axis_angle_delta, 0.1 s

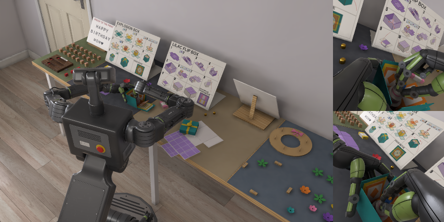R 537 79 59, 13 27 -95, 92 32 22, 2, tips 17 37 124, 23 51 124, 6 58 125, -10 43 56, -21 42 51. L 546 102 42, -21 -88 -42, -97 24 0, 96, tips 16 21 119, 22 -117 119, 4 -117 124, -10 -40 66, -21 -39 59. Base. Camera -993 -746 1340, 72 29 -63, 37 -93 -1

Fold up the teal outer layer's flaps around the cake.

right position: 0.0 0.1 -0.3; rotation: -0.96 0.27 0.01 1.7; gripper: 0.0; thumb: -0.3 0.6 -0.2; index: 0.0 -0.1 0.0; middle: 0.0 -0.9 -0.4; ring: 0.0 0.0 0.0; little: 0.0 0.0 0.0
left position: 0.0 0.0 0.0; rotation: 0.90 0.04 0.44 0.1; thumb: 0.4 -0.1 0.0; index: -0.1 0.2 0.1; middle: 0.0 0.0 0.0; ring: 0.0 -0.1 -0.1; little: 0.0 0.0 -0.1
base: 0.0 0.0 0.0
